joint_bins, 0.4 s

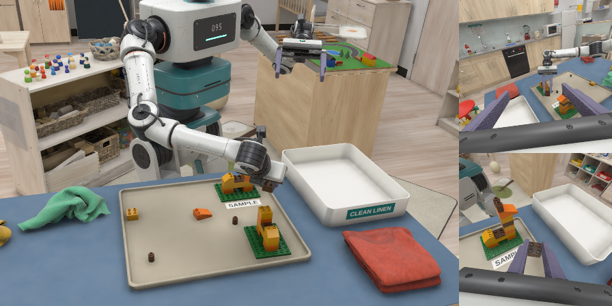R joints 54 35 -51 61 -76 91 -92, 507 -160 111, -22 69 -68, 95 30 0, 30. L joints 15 47 -2 140 -100 61 -9, 417 96 349, 49 -80 -34, -85 -52 -1, 128. Torso joints 383. Base. Camera 1082 -1072 783, -55 69 -48, 77 64 4

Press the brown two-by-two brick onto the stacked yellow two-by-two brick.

112 159 142 168 131 93 177 1 128 128 128 128 128 128 128 255 128 128 128 128
